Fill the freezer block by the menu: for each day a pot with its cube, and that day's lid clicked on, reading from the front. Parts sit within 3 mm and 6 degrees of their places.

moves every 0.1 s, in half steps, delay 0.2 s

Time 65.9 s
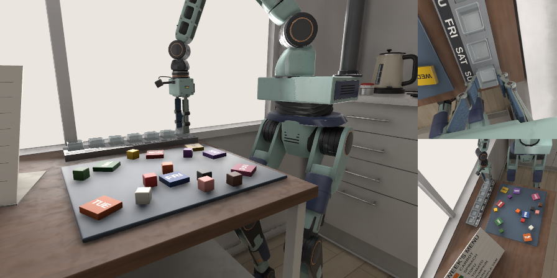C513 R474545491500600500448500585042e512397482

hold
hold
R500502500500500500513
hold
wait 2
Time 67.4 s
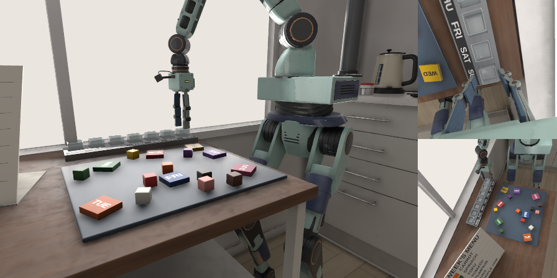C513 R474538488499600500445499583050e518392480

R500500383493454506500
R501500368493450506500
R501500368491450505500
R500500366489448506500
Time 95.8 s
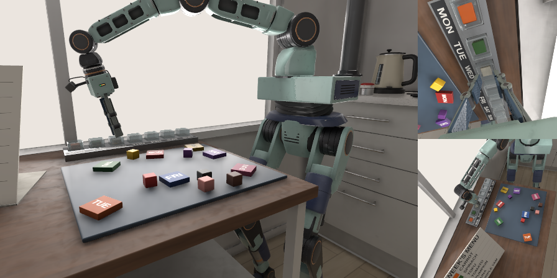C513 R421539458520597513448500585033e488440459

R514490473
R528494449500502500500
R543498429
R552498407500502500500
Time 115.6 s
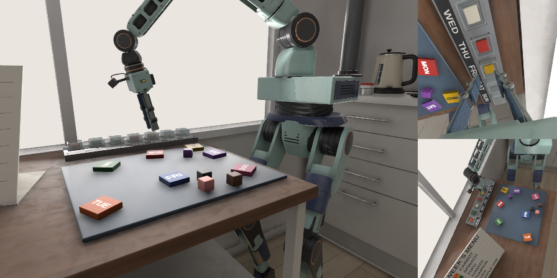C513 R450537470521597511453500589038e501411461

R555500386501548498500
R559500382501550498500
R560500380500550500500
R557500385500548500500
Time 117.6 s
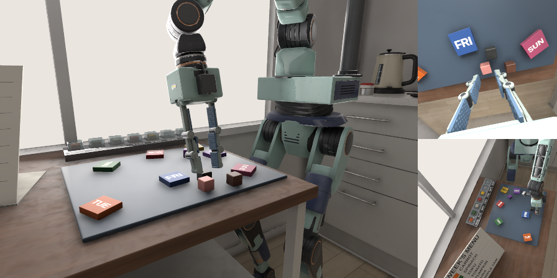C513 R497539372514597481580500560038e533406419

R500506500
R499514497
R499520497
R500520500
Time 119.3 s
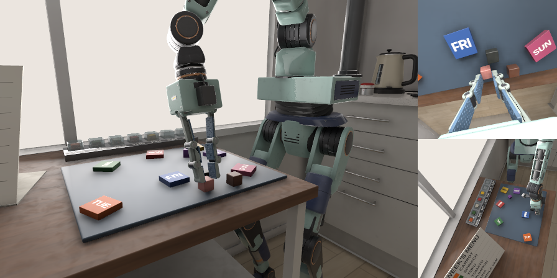C513 R497545371515597481580500560024e530409418

hold
R500488500
R499474502500498500500
R496460514500494500500
R491450527500490500500
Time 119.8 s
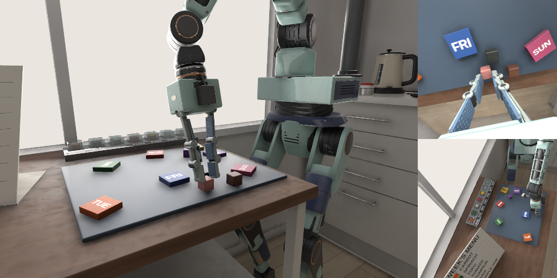C513 R497543371515597481580500560023e531407419

R483452551501480498500
R473460575501472498500
R466478596501464498500
R463492608500458500500
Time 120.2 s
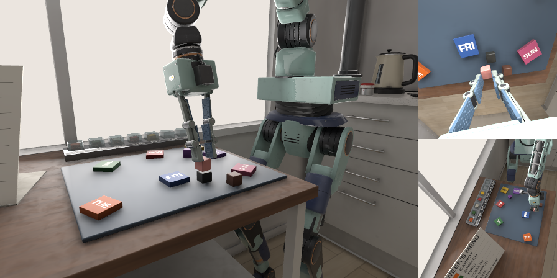C513 R494533380516597482572500569023e531400427

R461500612500456500500
R461500612501456498500
R462500610503458499500e473500534
R461500612502458501500e475500533
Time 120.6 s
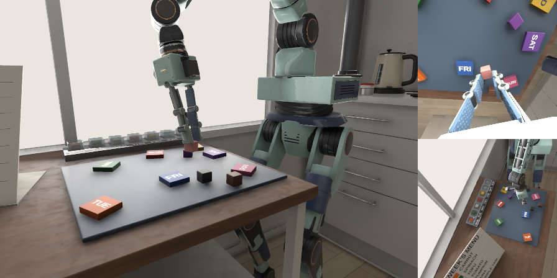C513 R486531404521597488548501588023e523398438

R464500611500456500500
R463500613500456500500
R462500610502458501500
R463500608502458501500
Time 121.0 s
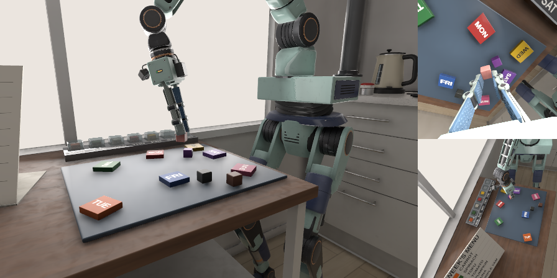C513 R478531429524597495516501599023e517399447

R463500613500456500500
R463500613500456500500
R461500612502456501500
R465502609502458501500
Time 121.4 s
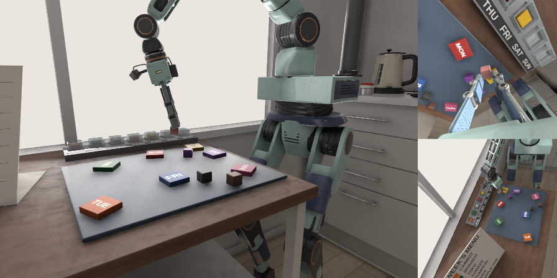C513 R470531453524597503484501599023e512400457

R468504595502464501500
R475506580502468501500
R483508551500478500500
R489510530500488500500
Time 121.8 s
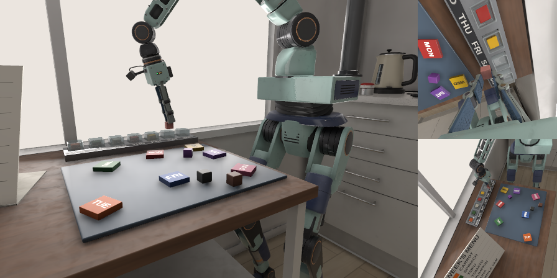C513 R463532476522597511455500589023e508402465

R495508513502494501500
R498504504
R500502500
hold
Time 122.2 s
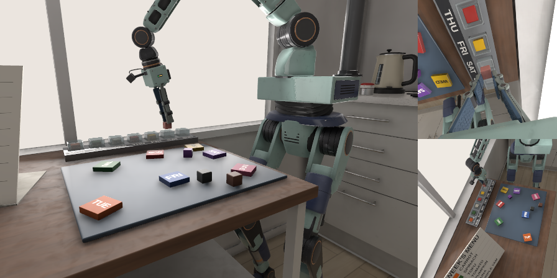C513 R460533482521597513447500585023e506403467

hold
R501500498
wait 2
R500508500
R500516500
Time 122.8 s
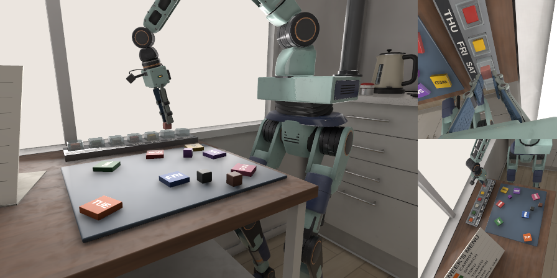C513 R460534482521597513447500585023e506403467

R500522500
R500524500
R500520500
R500516500
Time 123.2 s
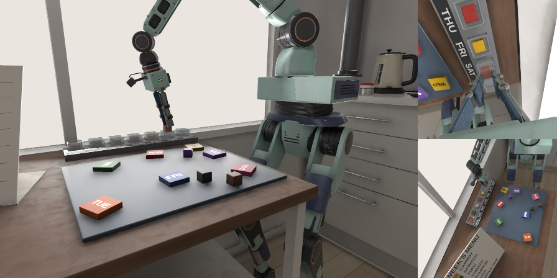C513 R461538482521597513447500585023e504406466

hold
R500502500
hold
hold
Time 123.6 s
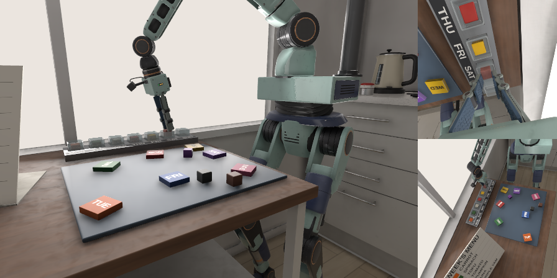C513 R461540482521597513447500585023e503407466

R500500500500500500510
R500500500500500500508
hold
hold
hold
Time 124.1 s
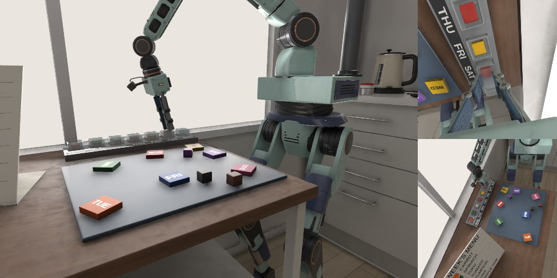C513 R461540482521597513447500585032e503407466

hold
R500492500500500500506
R501486498500502500500
R505484487500506500500
R513488469500510500500
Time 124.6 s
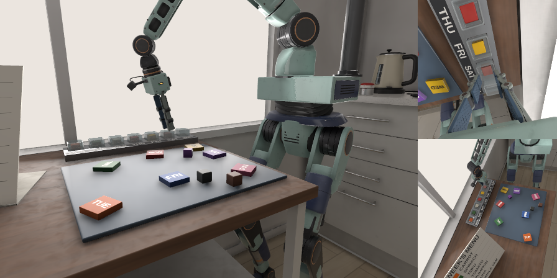C513 R461539482521597513448500585038e504406466

R527492442500518500500
R538498416500526500500
R547500394500534500500
R552500381500540500500
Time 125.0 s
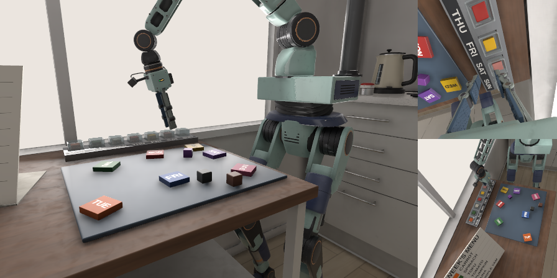C513 R466537470522597510460500592038e508403461

R556502378500542500500
R555506380498540499500
R547508398498534499500
R537510418500526500500
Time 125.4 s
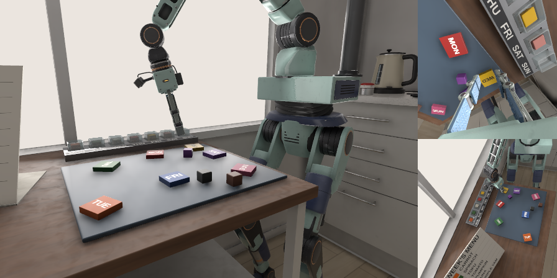C513 R478538444524597503489499599038e514401449

R524508449500516500500
R511504474498510499500
R504502491
hold
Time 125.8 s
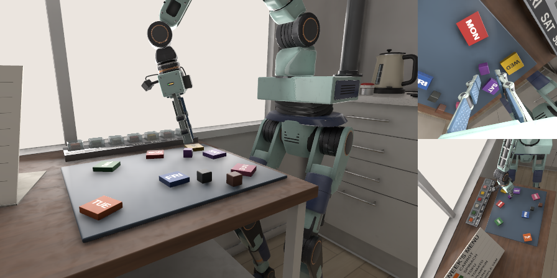C513 R484539431524597500504499600038e517401444

hold
hold
R498508499
R499514497
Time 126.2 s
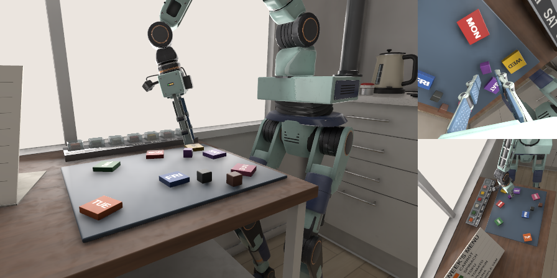C513 R484539431524597499504500600038e516401444

R501520498500502500500
R500524500
R500520500
R500514500
